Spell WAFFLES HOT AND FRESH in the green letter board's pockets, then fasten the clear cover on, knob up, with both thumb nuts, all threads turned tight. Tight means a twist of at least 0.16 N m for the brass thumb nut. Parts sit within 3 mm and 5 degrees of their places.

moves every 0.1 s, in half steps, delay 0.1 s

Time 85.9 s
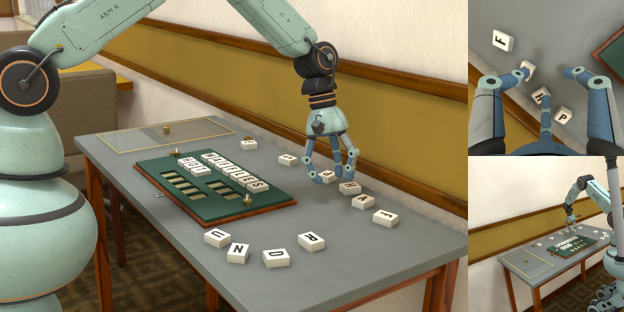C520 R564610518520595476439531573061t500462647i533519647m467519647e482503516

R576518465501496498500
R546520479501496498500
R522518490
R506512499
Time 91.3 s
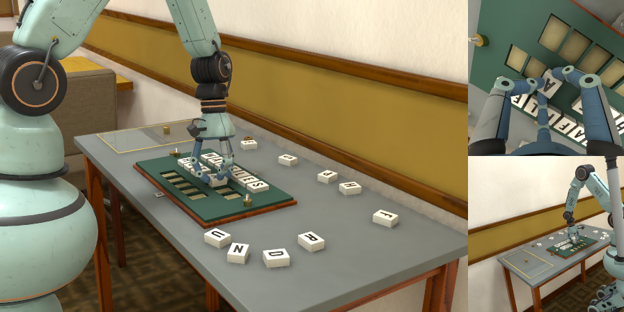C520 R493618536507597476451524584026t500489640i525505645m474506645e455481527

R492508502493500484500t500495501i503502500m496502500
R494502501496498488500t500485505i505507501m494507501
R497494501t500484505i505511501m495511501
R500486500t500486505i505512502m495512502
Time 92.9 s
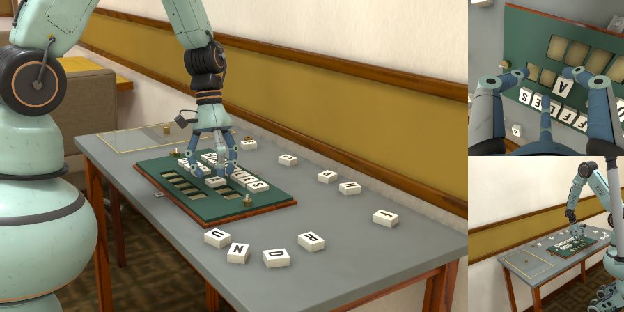C520 R493610524507595468486532594061t500461647i533519647m467519647e452476521

R510492408500578500500
R510494405500578500500
R510496405500578500500
R511500406500578500500
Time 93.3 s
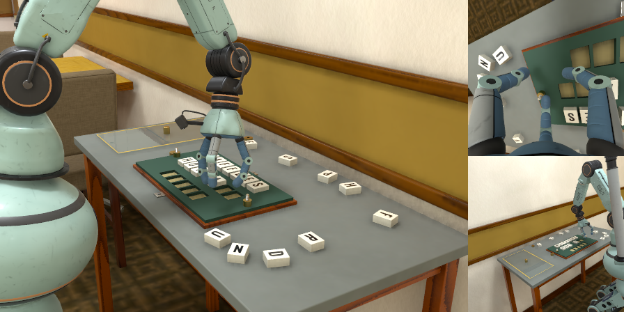C520 R494609504488595471539532586061t500461647i533519647m467519647e458477511

R513502407500578500500
R512502409500578500500
R512504409500578500500
R512506409500578500500
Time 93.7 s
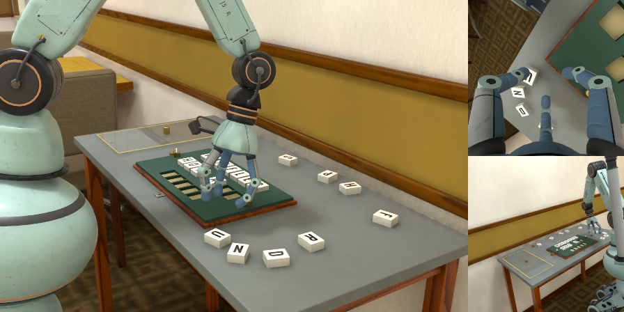C520 R496609485474595484581531550061t500461647i533519647m467519647e465479498

R514510410498578499500
R515512415498576499500
R512516432500564500500
R508520449500550500500
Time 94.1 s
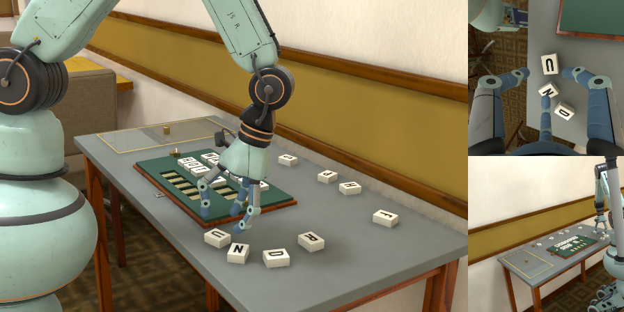C520 R499611466469595501595531498061t500461647i533519647m467519647e471484484

R505522470498532499500
R503520488498516499500
R500512496
hold
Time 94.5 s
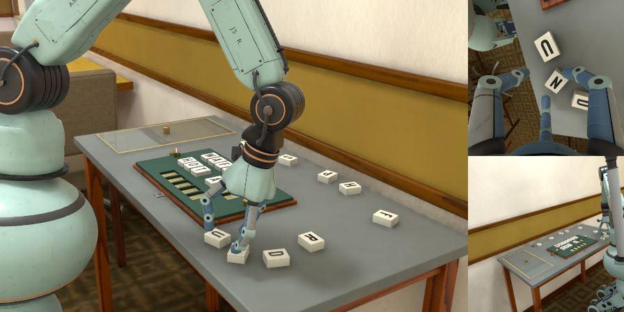C520 R501615461470595507593531478061t500461647i533519647m467519647e474487479

R500502500500500500500
hold
hold
hold
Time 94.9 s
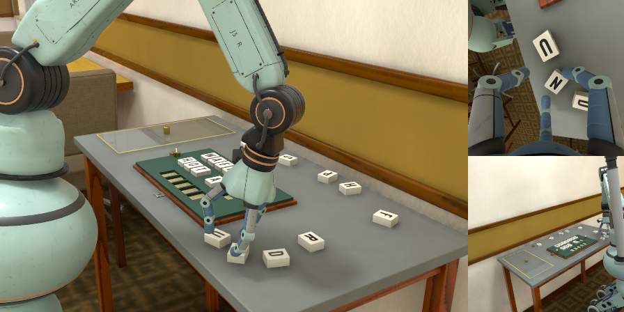C520 R501616461470595507592531478061t500461647i533519647m467519647e474487479

R502510501499500497500
R503522499
R503524499
R502518501t500507500i495497500m505497500
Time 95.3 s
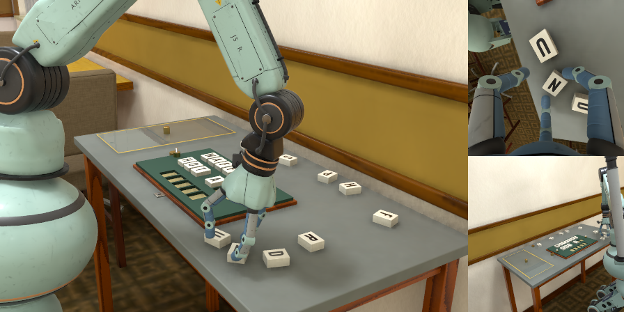C520 R501619461471595507593530478061t500461647i533519647m467519647e475489479

R500510500t500513500i490494500m511494500
Rt500513500i490494500m511494500
R500500500t500513500i489494500m511494500
Rt500503499i494498498m505498498
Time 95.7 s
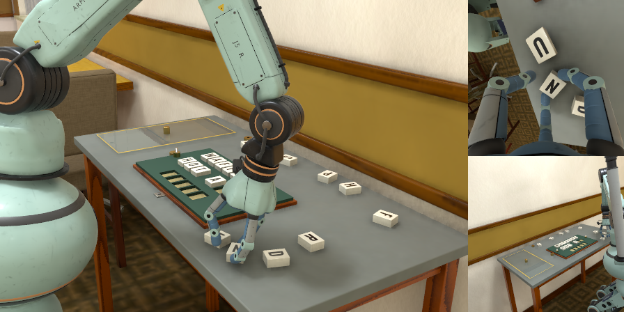C520 R501621461471595507593530478041t500475647i527514647m473514648e476490479

Rt500510494i481491491m519491491
Rt500520487i467483479m533484479
Rt500526483i460480470m541480470
Rt500518488i460484472m540484472
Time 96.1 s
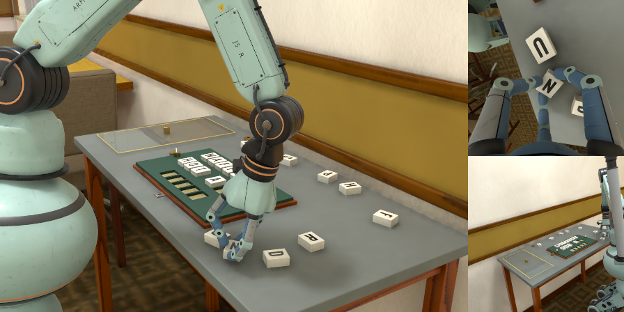C520 R501621461471595507593530478026t500490639i525506645m475507645e476490479

Rt500513491
R500498500500498500500i461486474
R499482506500490500500
R499468516501480498500
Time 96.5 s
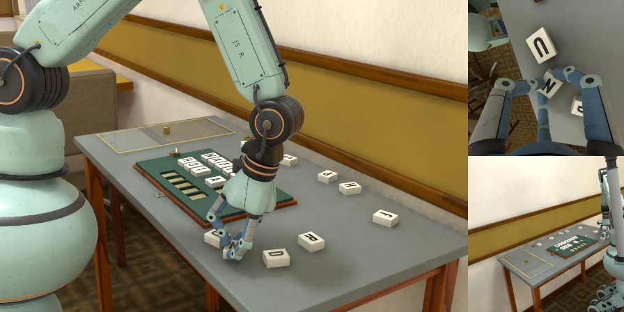C520 R501619461471595506593530480026t500490639i525506645m475506645e475489480

R497464536501460498500
R495470553501444498500
R494476570502430497500
R494482578504424498500
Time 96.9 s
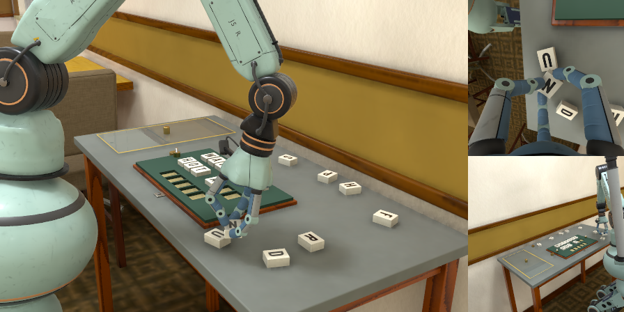C520 R500613472473596496594528518026t500490639i525506645m475506645e470482490

R494486581506422499500
R494490581506422499500
R494494581506422499500
R493496583504422500500
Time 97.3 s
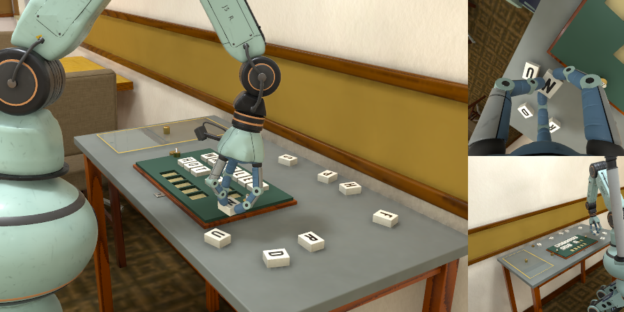C520 R499610487479597486573526564026t500490639i525506645m475506645e465479499

R493498583504422500500
R494500586504422500500
R493500583506422501500
R494504581505422503500
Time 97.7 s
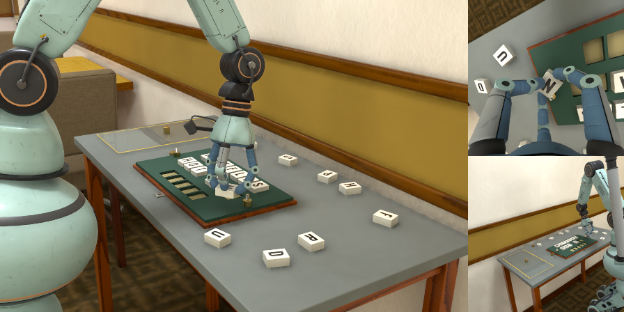C520 R498610507491597478517523596026t500490639i525506645m475506645e458477511

R494506581505422503500
R495510580505424503500
R497512566502434504500
R498516548502448504500
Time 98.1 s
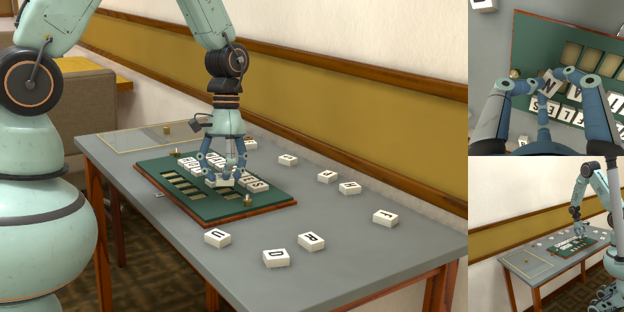C520 R497612524501597477463521591026t500490639i525506645m475506645e455478519

R499518528502466501500
R499518513502482501500
R499510506502492501500
R500504500
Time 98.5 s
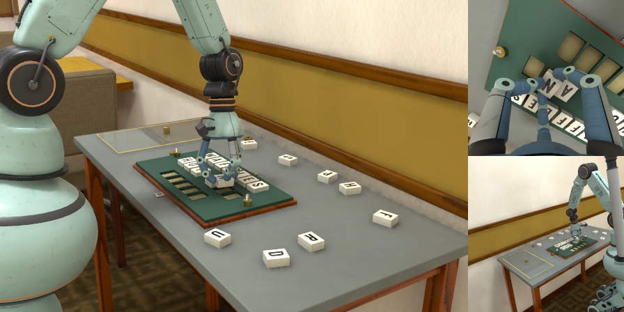C520 R497615528503598479448520583026t500490639i525506645m475506645e456480522

hold
hold
hold
R501504498501502498500
R503508495502502497500
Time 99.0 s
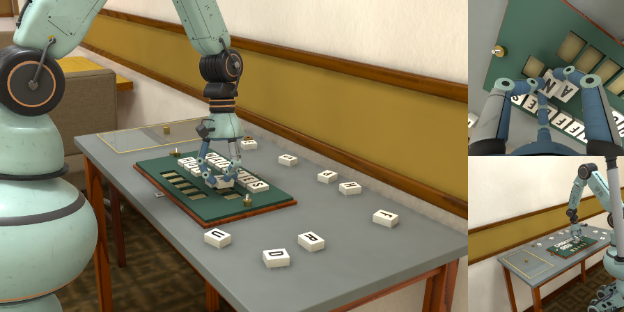C520 R497616528503598479448520583026t500490639i525506645m475506645e457480522

R503508495
R501508498
R503506499
R506504499t500510494i470487482m532489481
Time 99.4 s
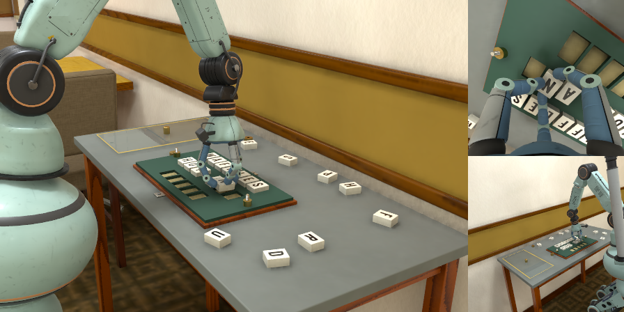C520 R497618527504598480449520584026t500490639i525506645m475506645e458481522

R503504499497500493500t500503498i488496496m512496496
R497506501494500487500t500499500i500501500m499500500
R494508501492500483500t500497500i502502500m497501500
R494508501493500481500t500495501i503502500m496502500
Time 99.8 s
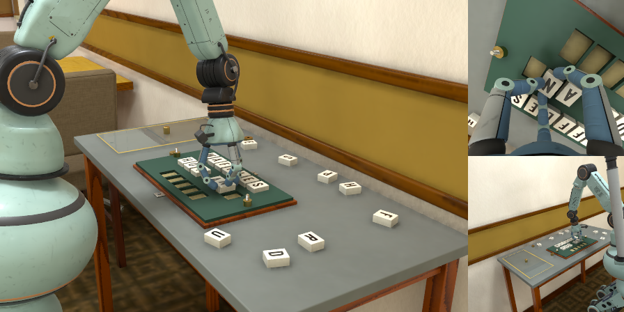C520 R497618527511597477450525583029t500489639i527507645m473507645e457481524

R494502501t500485505i505507501m495507501
R497494501t500484506i506509502m493509502
R500486500t500486505i506512502m495512502
R500480500t500491502i505510501m498508501
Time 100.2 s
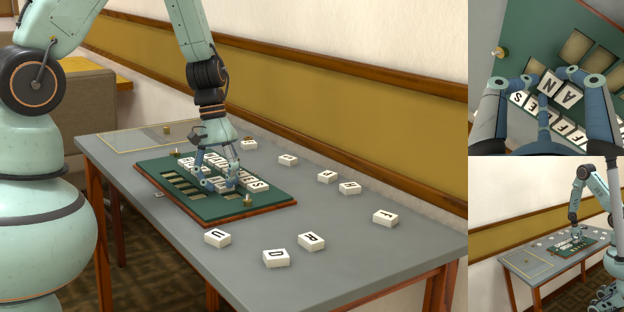C520 R497618527517595475452530582048t500473644i531513646m468514646e455480524

R500484500t500495501i499503500m503502500
Rt500497501i497499500
Ri496498500m503498500
hold
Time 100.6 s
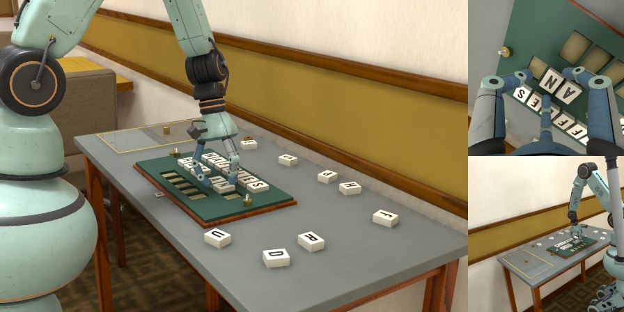C520 R497615527517595475452530582055t500466646i531518646m469518647e454478523

R501498498t500495500i502501500m497502500
R503484488
R508470472500504500500
R519470443500508500500t500499500
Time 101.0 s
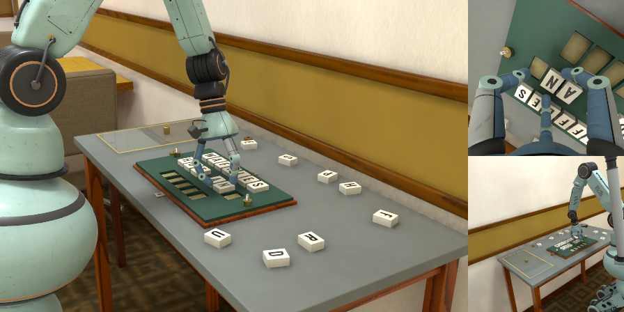C520 R498613526517595475452530583059t500462647i532519646m467519647e452476521

R529476415498512499500
R535484395498514499500
R540488383499514502500
R540492379499514502500
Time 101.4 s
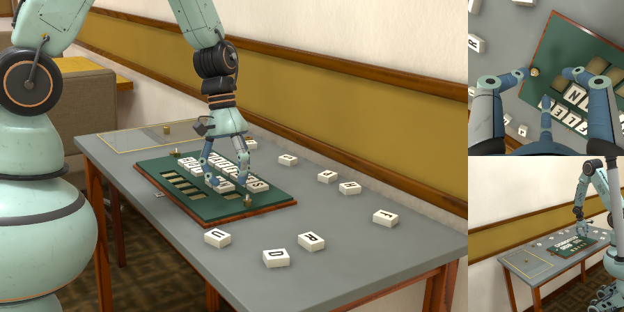C520 R504608506515595473460530586061t500461647i533519646m467520647e454474511

R541496377498514499500
R540502379498514499500
R541504377497514501500
R542510375497516501500
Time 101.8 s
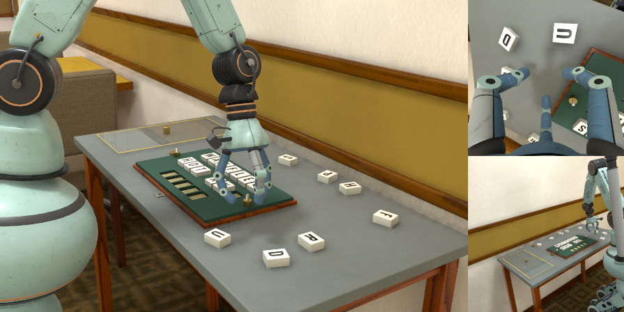C520 R512608480511595472469530590061t500461647i533519646m467520647e461476500

R540516383498516499500
R533522401498512499500
R523528425497510501500
R515528457
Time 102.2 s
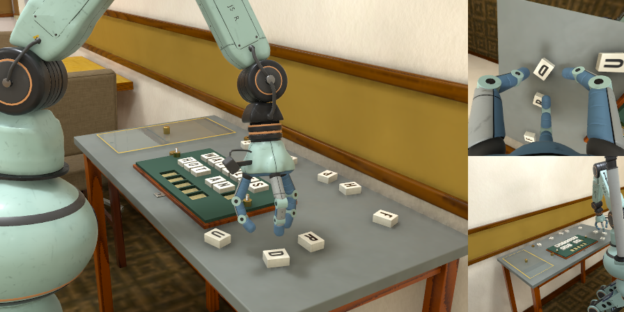C520 R520612457507595471478530593061t500461647i533519646m467520647e469482489

R506524483498502499500
R502514497
hold
hold
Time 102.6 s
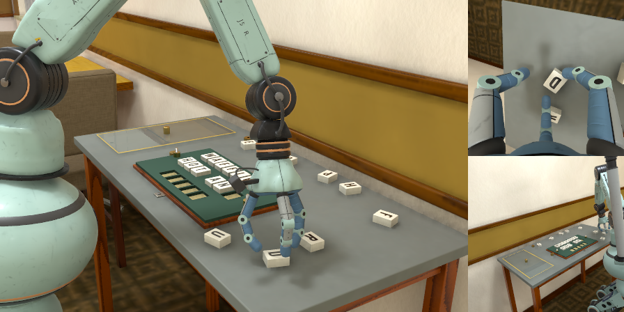C520 R521616453507595470480531593061t500461647i533519646m467520647e472485488

hold
hold
R500510500
R500520500500502500500
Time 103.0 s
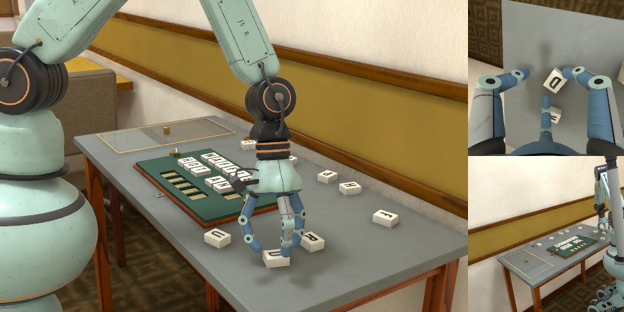C520 R521617453507595470480531593061t500461647i533519646m467520647e473485488

R500522500
R500518500t500506500i495497500m505497500
R500510500t500512500i490494500m510494500
Rt500512500i490494500m510494500
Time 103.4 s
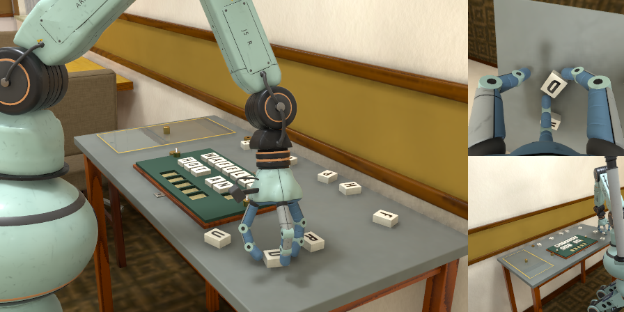C520 R522620453507595470481531593050t500468647i528517646m471517647e475488488

Rt500512500i490494500m510494500
Rt500502499i496498498m505498498
Rt500510495i482492492m518491492
Rt500520488i468484480m532484480
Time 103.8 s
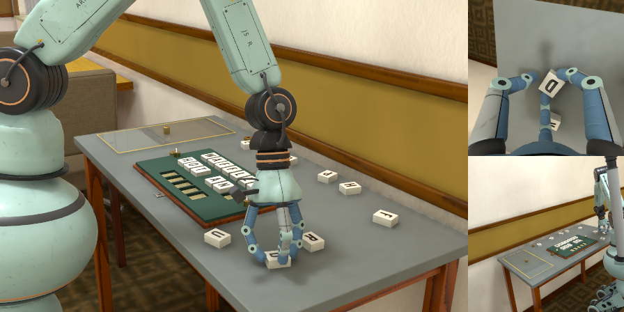C520 R522620453507595470481531593037t500478645i526511646m474512647e475487487

Rt500527484i460480471m541480471
Rt500517489
Rt500514491i461486474m540485473
R500498500
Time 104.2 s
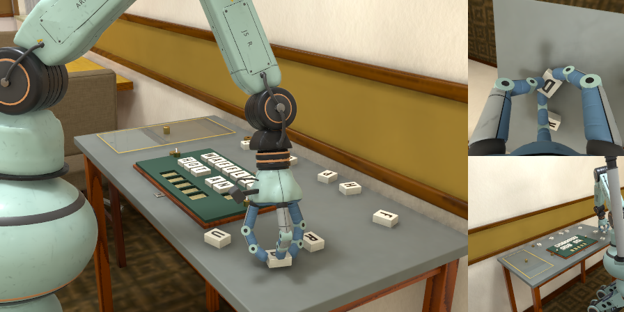C520 R522620453507595470481531593026t500489640i525505644m475506645e475487487

R498480503
R495460511502498501500m540487474
R490448536503494502500
R482446567502490504500
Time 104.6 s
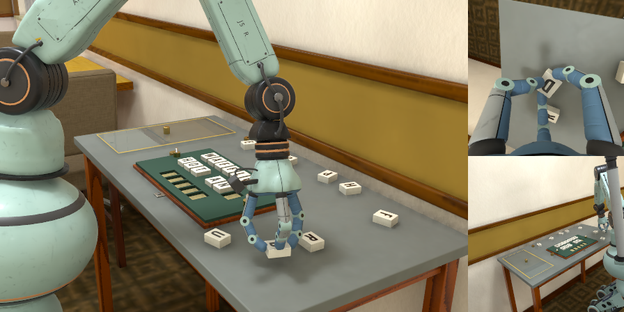C520 R520613456507595471479530593026t500489640i525505644m475506645e470482490

R475456593503486507500
R470468609503484507500
R467482614506484506500
R465490617506484506500
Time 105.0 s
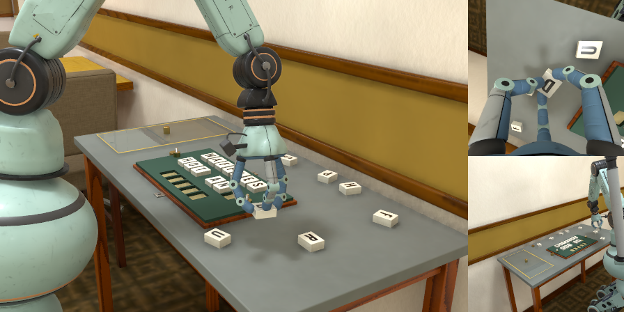C520 R514606479506596474467527591026t500489640i525505644m475506645e460475500

R467498618505486508500
R466504620505484508500
R467512618505484508500
R468520616505484508500
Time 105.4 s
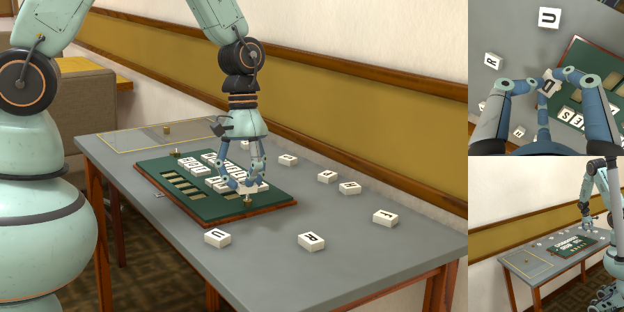C520 R506606504505597476456523587026t500489640i525505644m475506645e455475510

R474532595504488505500
R482540567504490505500
R490538536i461487475
R494528513502498501500
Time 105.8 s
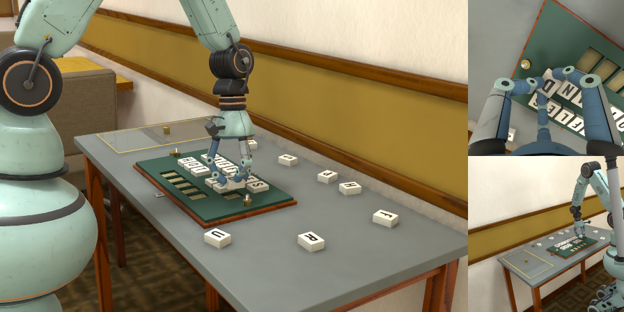C520 R502614519503598478449520583026t500489640i525505644m475506645e458479517

R498516503
R500506500
hold
hold
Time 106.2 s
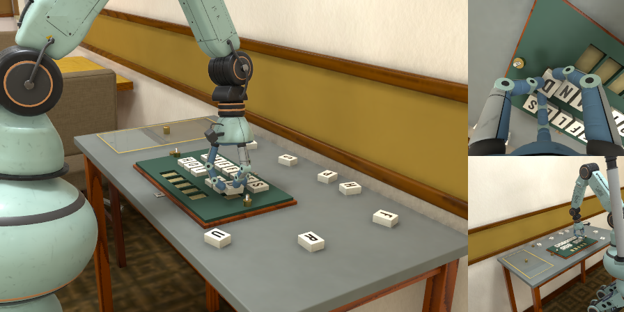C520 R502616520503598479448520583026t500489640i525505644m475506645e459480518

hold
R499502497499500497500
R499506497
R500508500498500499500
R502508501498500499500
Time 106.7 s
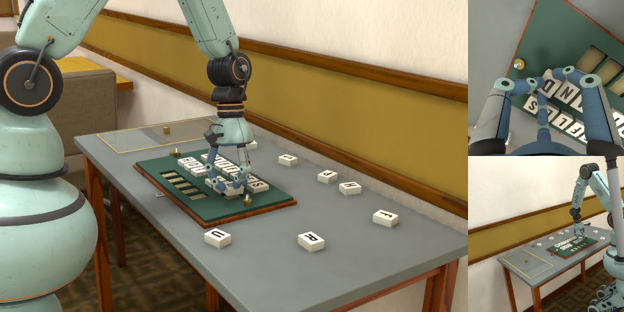C520 R502616519504598478449521583026t500489640i525505644m475506645e460480518

R504506498m540488474
R504504498t500511493i469490483m530487482
R501504498497500493500t500504498i488496496m512496496
R498506499494500487500t500499500i501500500m499500500
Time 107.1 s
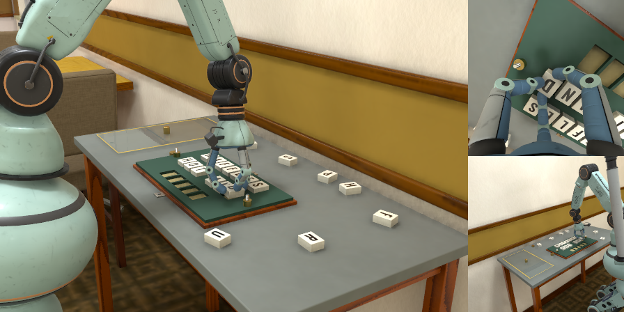C520 R502617519505597477449522583026t500489640i525505644m474506645e460481519

R496508502492500483500t500497500i502501500m498501500
R493508503493500481500t500494501i503502500m496502500
R494502501t500485504i505507501m495507501
R497492501t500484505i504510501m494509501
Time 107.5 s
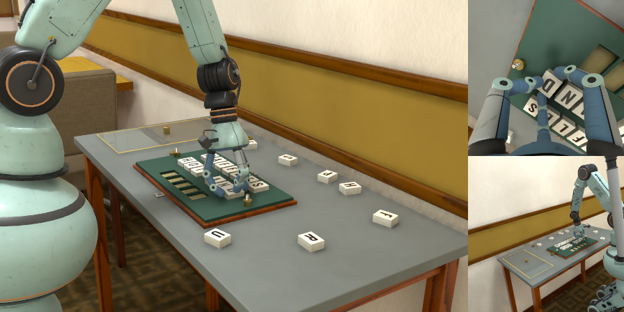C520 R502619519517595473452532582034t500484641i528507645m471507645e458481522

R500484500t500487505i505511502m494509502
R500480500t500492503i500506501m500507501
R500486500i498501501m503503501
R500494500t500497500m504500500
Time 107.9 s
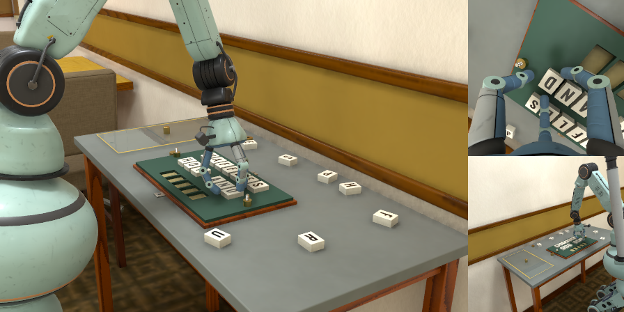C520 R502615519517595473452532582055t500468646i532518646m467518647e456479520

hold
Rt500499500
R501498498500502500500t500496501i503502500m497502500
R507490497500514500500
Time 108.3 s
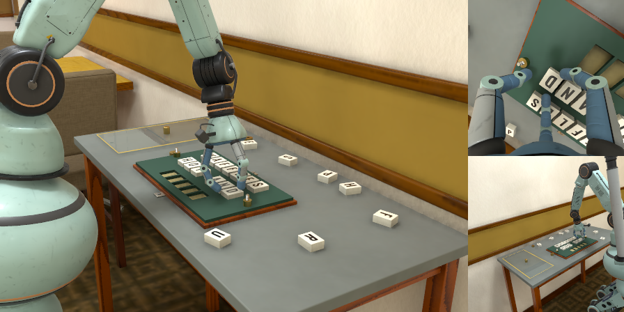C520 R502615519517595473452532582053t500466646i530517647m470517647e456479520

R513482494500532500500
R525482490500554500500
R537486485500572500500
R547490482500586500500
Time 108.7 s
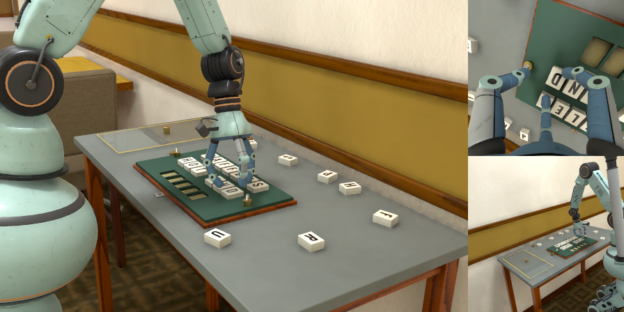C520 R505612517508595469479532592060t500462647i533519647m467519647e459480519

R552492481500594500500
R555494480500598500500
R557496481500598500500
R559498480500598500500
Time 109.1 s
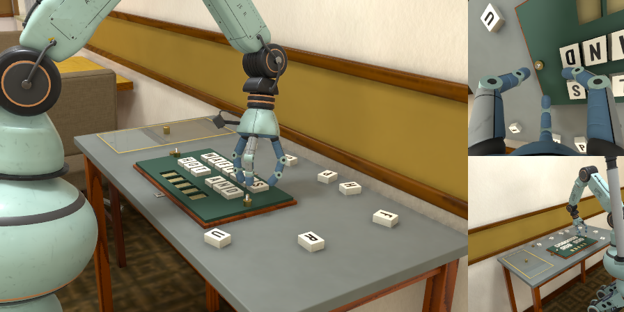C520 R516610513486595472544532584060t500462647i533519647m467519647e470488515

R561498481501598498500
R561498481501598498500
R563498482501598498500
R564500483501598498500
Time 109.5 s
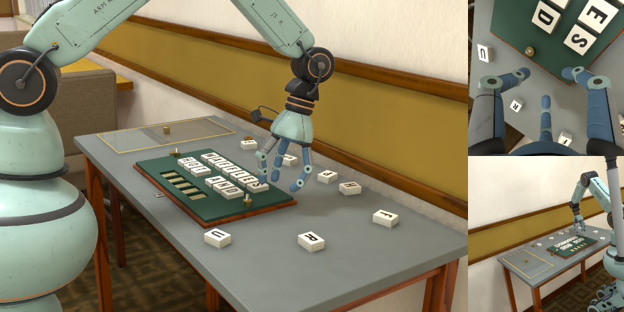C520 R528609510471595489589531533060t500462647i533519647m467519647e481497507

R566502485501598498500
R564502483500596500500
R567500483500598500500
R569502484501598498500
